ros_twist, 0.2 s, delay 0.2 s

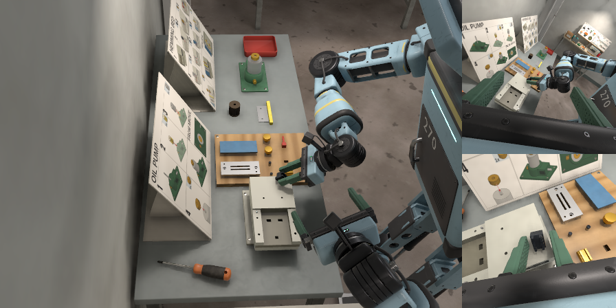R 441 -97 90, 75 -13 -64, -17 -99 1, 35. L 435 236 405, 15 -93 -32, -93 -25 27, 110. Base. Camera 667 791 1193, -5 -66 -75, -100 5 3

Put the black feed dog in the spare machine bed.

right_twist: {linear: {x: 0.000, y: 0.000, z: 0.000}, angular: {x: 0.00, y: 0.02, z: 0.00}}
right_gripper: {position: 0.002}
left_twist: {linear: {x: 0.000, y: 0.000, z: 0.000}, angular: {x: 0.00, y: 0.00, z: 0.00}}
left_gripper: {position: 0.110}
cmd_vel: {linear: {x: 0.000, y: 0.000}, angular: {z: 0.00}}
